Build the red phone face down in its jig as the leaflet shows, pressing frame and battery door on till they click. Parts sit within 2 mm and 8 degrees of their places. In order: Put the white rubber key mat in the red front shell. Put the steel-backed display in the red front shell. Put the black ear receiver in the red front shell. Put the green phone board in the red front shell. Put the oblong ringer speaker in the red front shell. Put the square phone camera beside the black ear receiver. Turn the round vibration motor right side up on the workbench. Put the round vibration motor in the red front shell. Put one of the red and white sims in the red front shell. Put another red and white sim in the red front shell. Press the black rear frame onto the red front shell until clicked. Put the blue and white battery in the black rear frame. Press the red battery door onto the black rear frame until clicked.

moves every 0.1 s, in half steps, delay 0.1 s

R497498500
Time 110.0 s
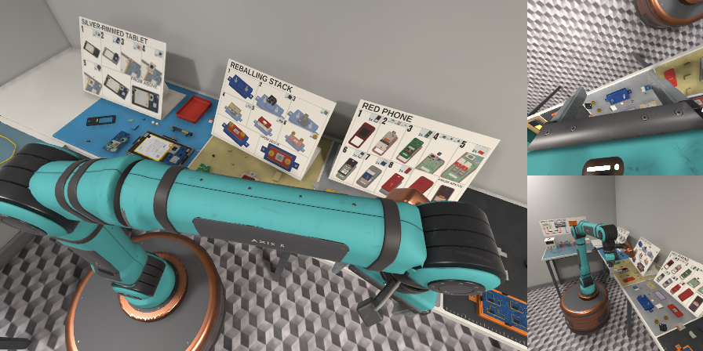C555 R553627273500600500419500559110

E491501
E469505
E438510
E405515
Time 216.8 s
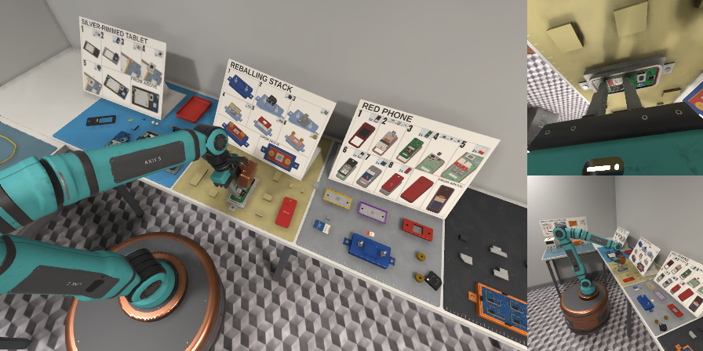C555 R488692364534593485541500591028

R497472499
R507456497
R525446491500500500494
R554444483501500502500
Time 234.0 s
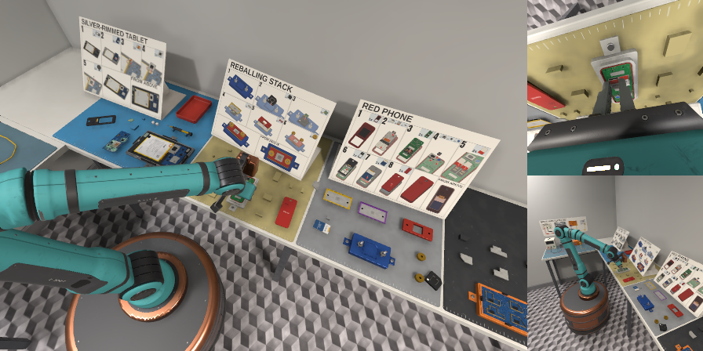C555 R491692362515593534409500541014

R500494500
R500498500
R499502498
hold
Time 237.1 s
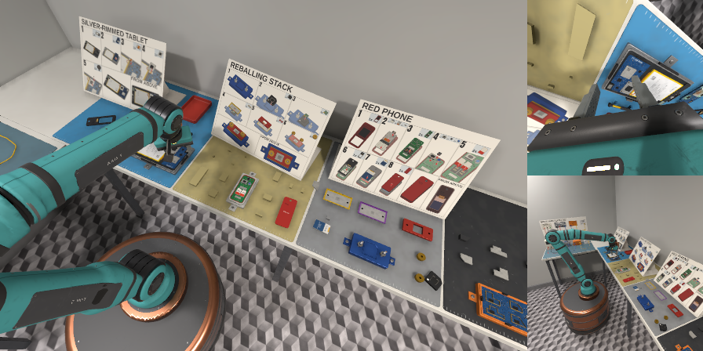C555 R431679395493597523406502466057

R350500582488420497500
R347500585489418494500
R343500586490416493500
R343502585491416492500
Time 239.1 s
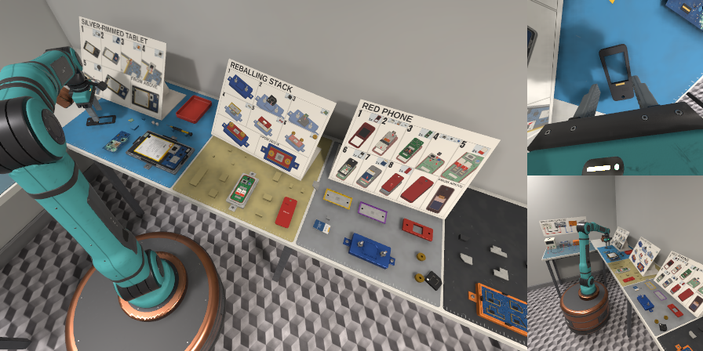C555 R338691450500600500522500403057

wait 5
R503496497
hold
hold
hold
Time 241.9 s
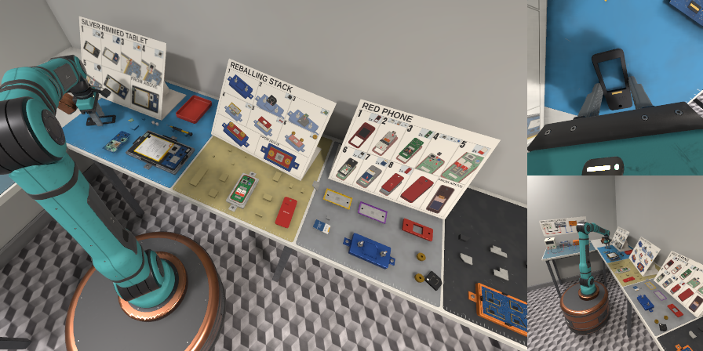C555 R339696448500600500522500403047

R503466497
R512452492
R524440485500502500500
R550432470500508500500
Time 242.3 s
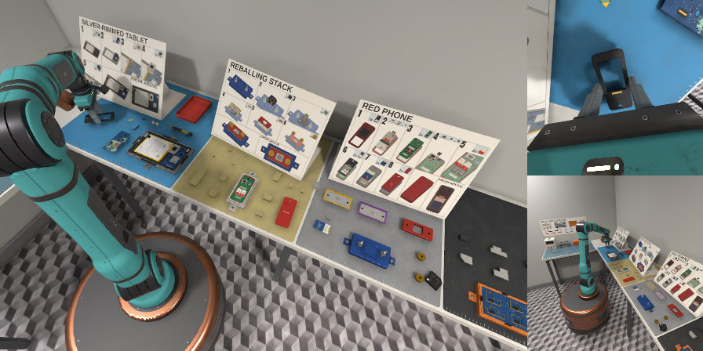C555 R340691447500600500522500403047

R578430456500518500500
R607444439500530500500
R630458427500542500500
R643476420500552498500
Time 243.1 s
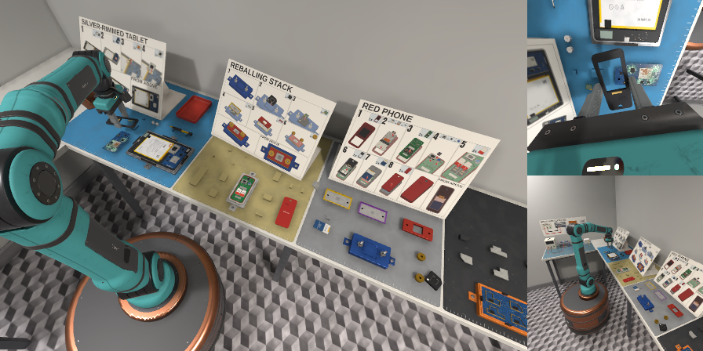C555 R376680428499600500480500402047

R656498413500578498500
R656498413499580498500
R656498415499582498500
R655498416501584497500
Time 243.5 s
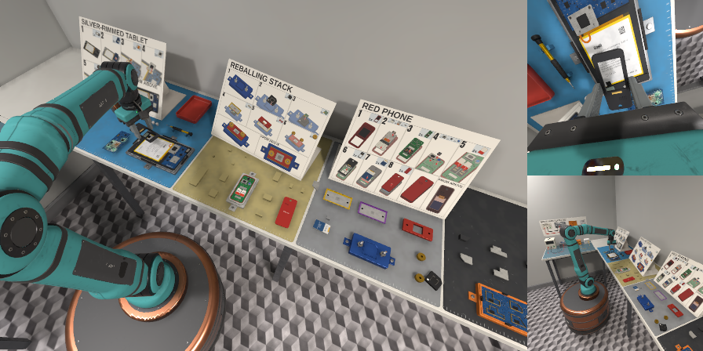C555 R400680415499600500442499419047

R655500415500584497500
R655498414500584497500
R655500413500582497500
R656498415499580497500
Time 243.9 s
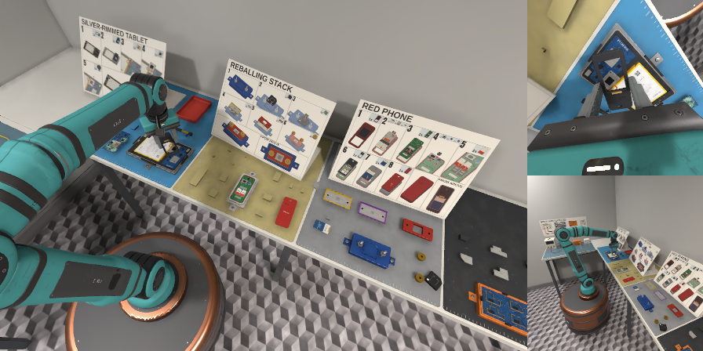C555 R425680402499600501412499453047

R655498414499580497500
R656498414499576497500
R657498414497574497500
R655500414496568498500
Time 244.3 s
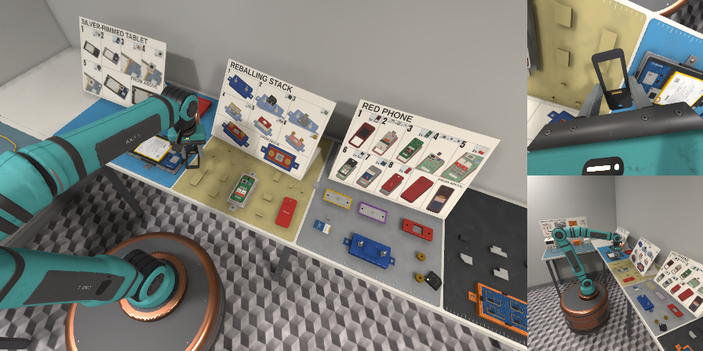C555 R449680389499600501400499493047

R656500415498564498500
R654506416498556496500
R647512419497548496500
R628526427497536497500
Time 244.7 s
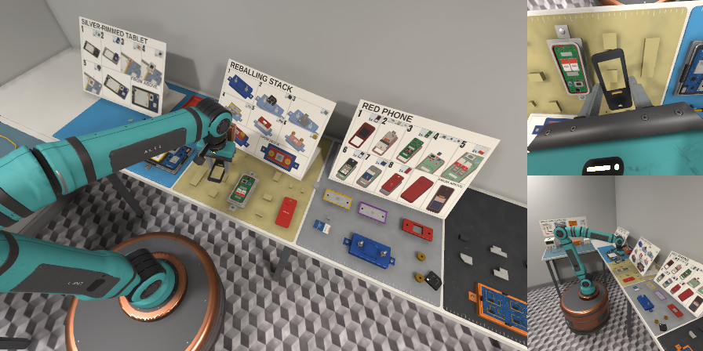C555 R473680377499600501404499527047

R603538442499526498500
R574544458
R545540473
R524528485
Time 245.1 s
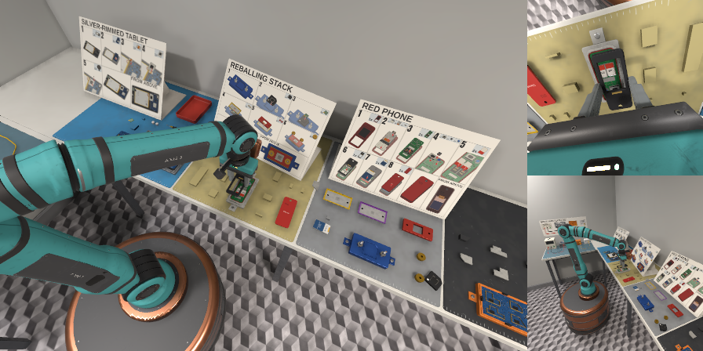C555 R489686368499600501408499540047

hold
R504504498499500498500
R502500499
hold
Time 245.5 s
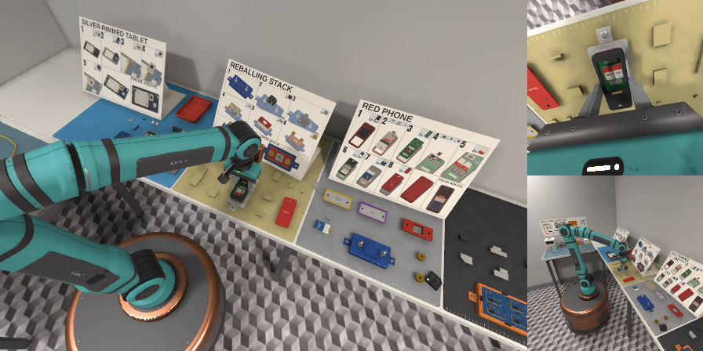C555 R491689367500600500409500541047

hold
hold
hold
R497498499
R496500502
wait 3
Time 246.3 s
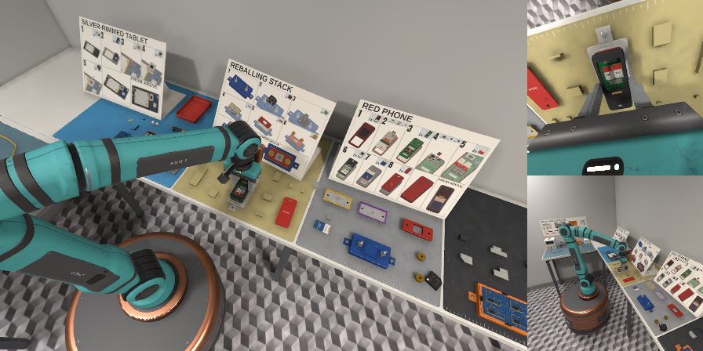C555 R491689367500600500409500541047

hold
R499504498
R499510498
R499514498
R497512499
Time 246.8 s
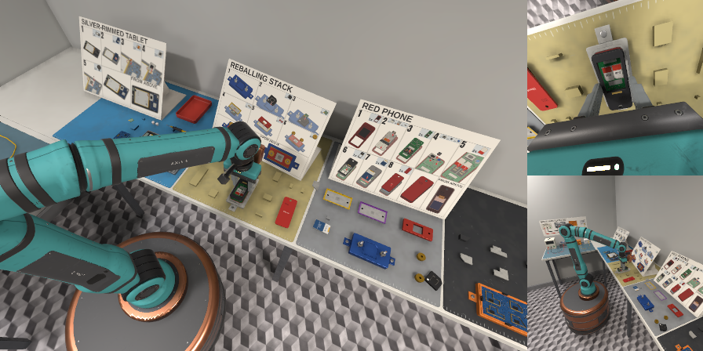C555 R491690367500600500409500541047

R497508499
hold
hold
R500500500
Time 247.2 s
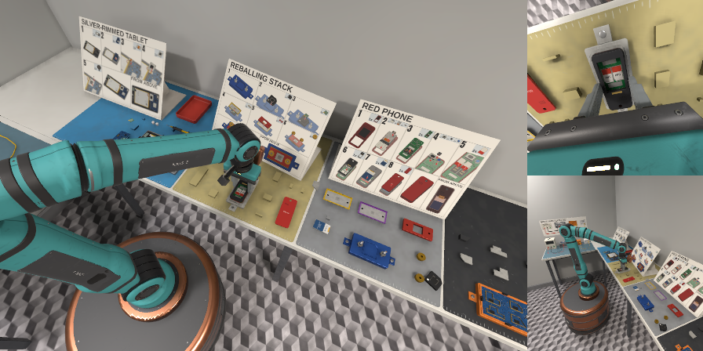C555 R491692367500600500409500541047

hold
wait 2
R499500498
R499502498
R499504498
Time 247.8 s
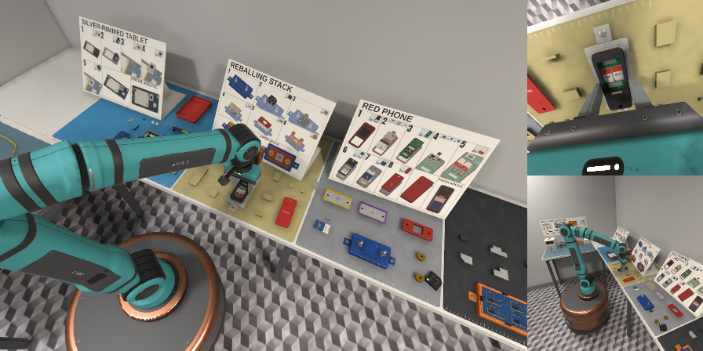C555 R491692367500600500409500541047

R497506499
R497508499
R497510499
R499514498
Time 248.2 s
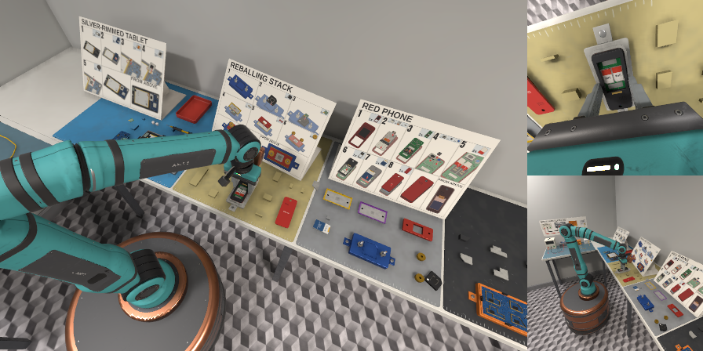C555 R491693367500600500409500541047

R499520498
R499522498
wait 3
R497510497
R497500497
R497496497
R497494497500500500510
R497494499500500500506
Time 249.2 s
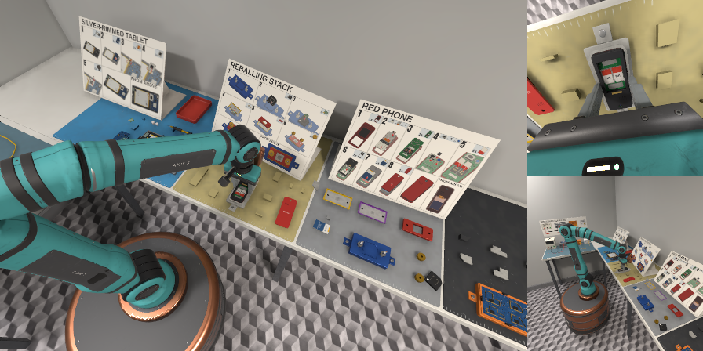C555 R491693367500600500409500541047

hold
R499496498
hold
hold
hold
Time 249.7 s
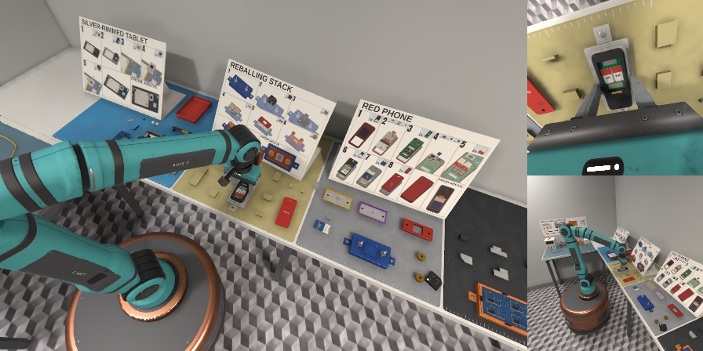C555 R491693367500600500409500541053

R499484498
R501474497
R517470490500504500500
R538474481500510500490
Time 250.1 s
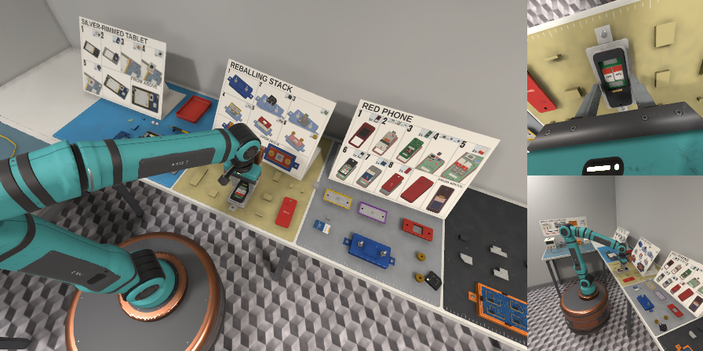C555 R491690367500600500409500541053

R567482468500528500500
R590490456500546500500
R605494446500566500500
R612496442500580500500
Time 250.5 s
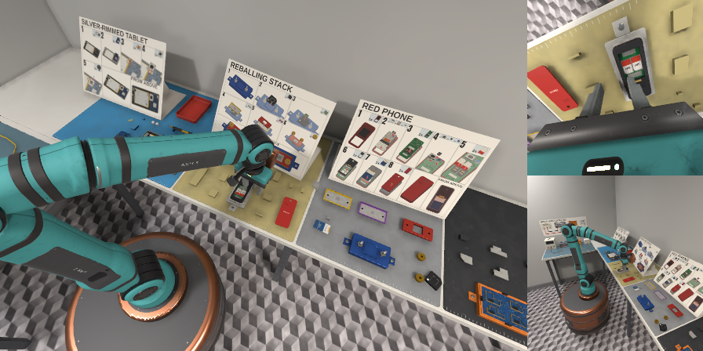C555 R502688362500600501416500555043

R612498440499588498500
R610498442499592499500
R606498446498594499500
R604498447498594499500
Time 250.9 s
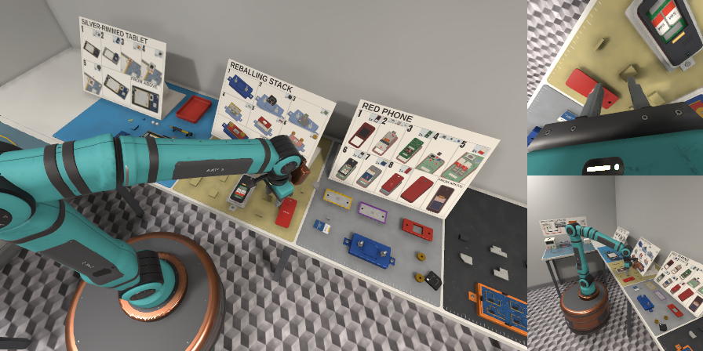C555 R519688353500600501451499587043

R604498446498594499500
R605498445498594499500
R611498443498592500500
R616500442498588500500
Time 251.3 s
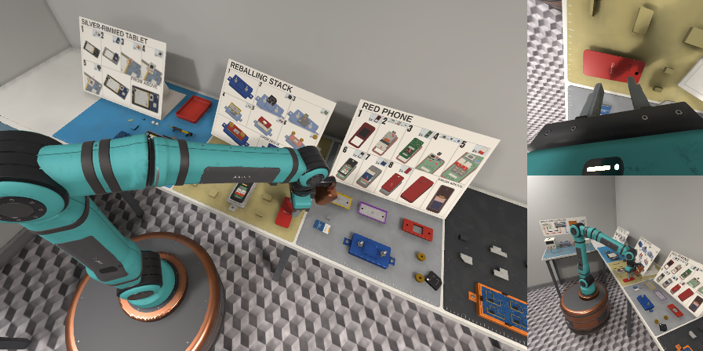C555 R536688345500600501499499600043

R609502446498576498500
R597506450500560498500
R572510462499538498500
R550514473
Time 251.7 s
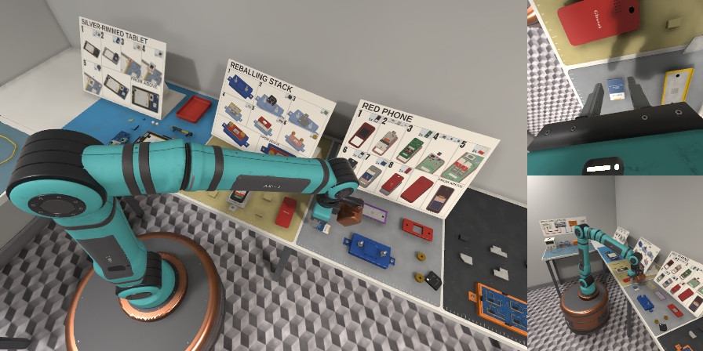C555 R553689337500600500539500592043

R528510485
hold
hold
hold
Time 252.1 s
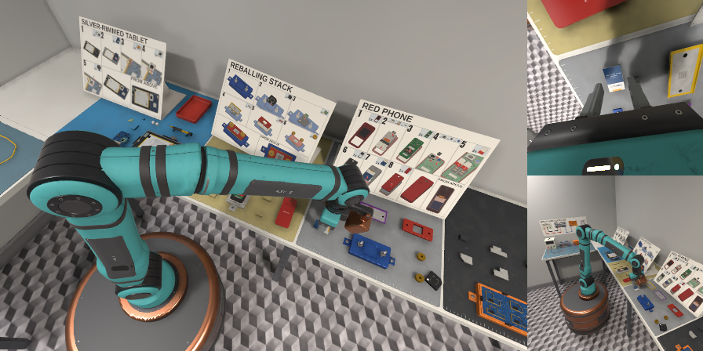C555 R558691334500600500544500590043

hold
R497510499
R497522499
R496526497
R496524497
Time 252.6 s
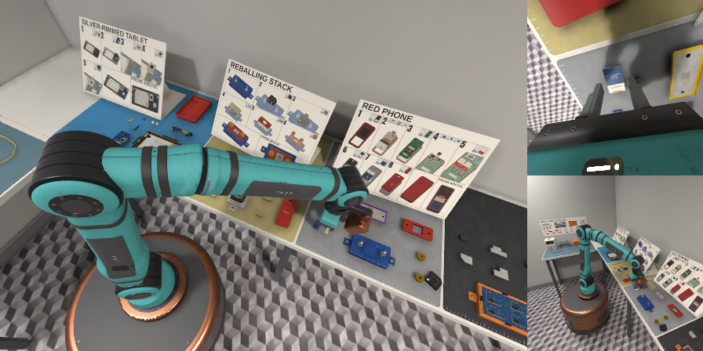C555 R558693334500600500543500590043

R497516499
R497512499
hold
R497504499
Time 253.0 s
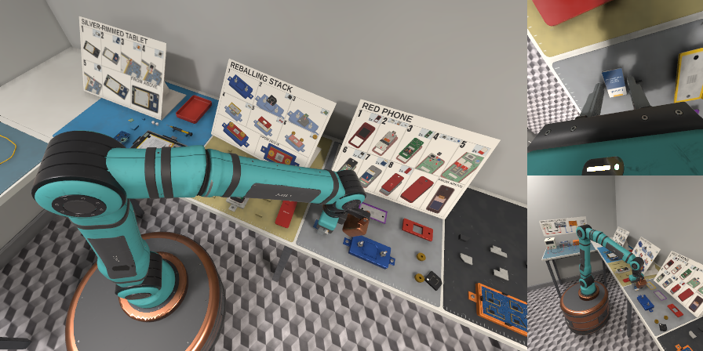C555 R558696334500600500543500590043

hold
R497498499500500500485
hold
hold
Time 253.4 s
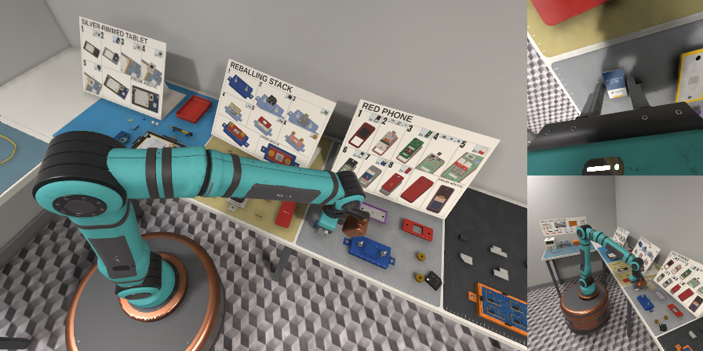C555 R558696334500600500543500590033

R498498501
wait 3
R497492499
R499486498
R499476498
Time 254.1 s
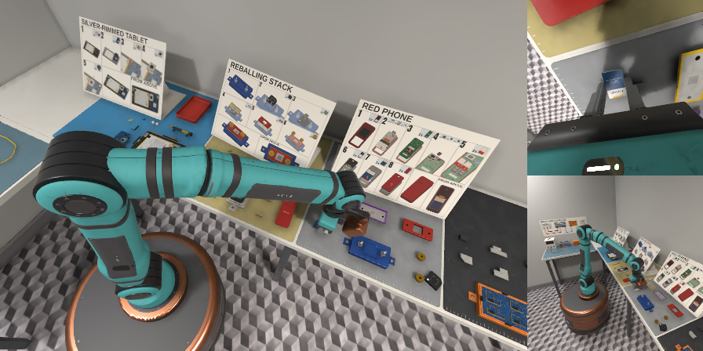C555 R558696334500600500543500590033

R496466500
R481460507500498500500
R463460516500490500500
R433466528500474500500
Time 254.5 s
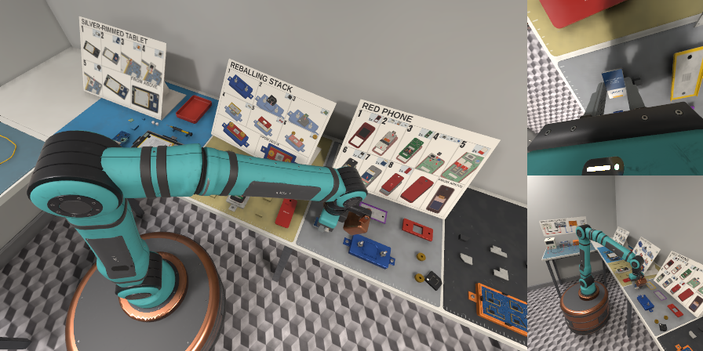C555 R557692334500600500543500590033

R409474538500454500500
R391482544500436500500
R381490548500420500500
R380494548500412500500
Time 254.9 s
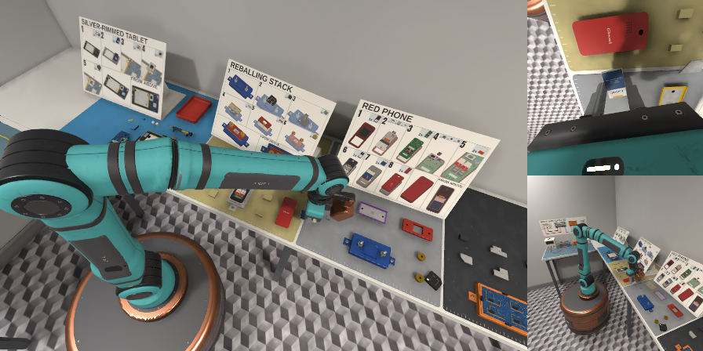C555 R543688340500600500519500598033

R383496548502408500500
R386498547502406500500
R390498545502406502500
R389498546500406502500
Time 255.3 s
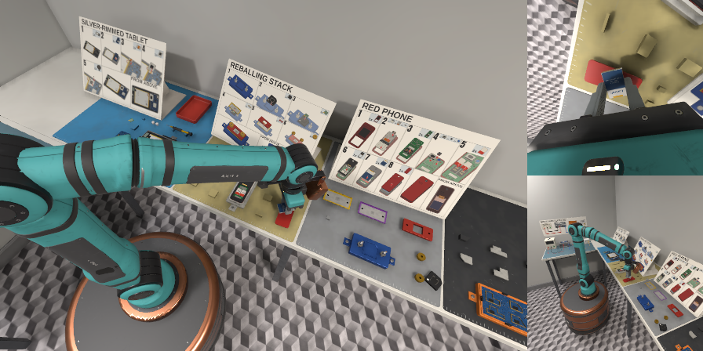C555 R525688348501600500469500595033

R387498546499406502500
R382498549502408501500
R376498550502412501500
R382500548501426501500
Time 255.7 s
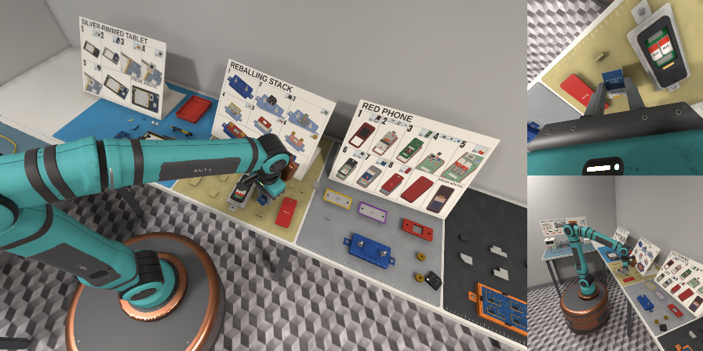C555 R508688355500600499427501568033

R397500541501442502500
R420502531501462502500
R442504523
R465504515
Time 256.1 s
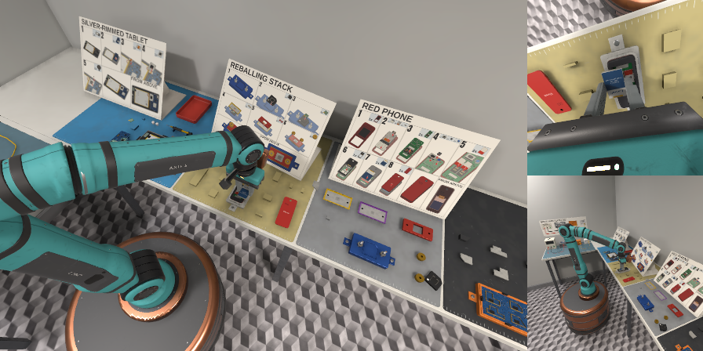C555 R492688362500600500409501542033

hold
hold
hold
hold
R499504498
